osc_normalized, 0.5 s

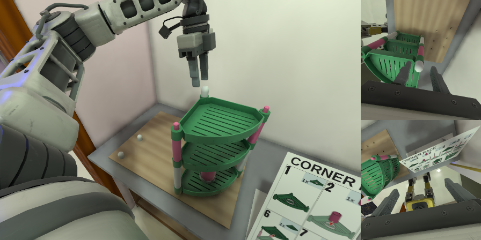R 389 -107 507, 0 0 -100, 0 -100 0, 110. L 456 274 370, 2 -20 -98, 99 13 0, 46. Base. Head 40 39. Camera 105 55 551, 59 50 -63, 64 -76 0

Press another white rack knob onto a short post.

[0.000, 0.000, 0.000, 0.000, 0.000, 0.000, -1.00, 0.019, 0.570, -0.343, -0.055, 0.002, -0.300, 0.17, 0.000, 0.000, 0.000, 0.000, 0.000]
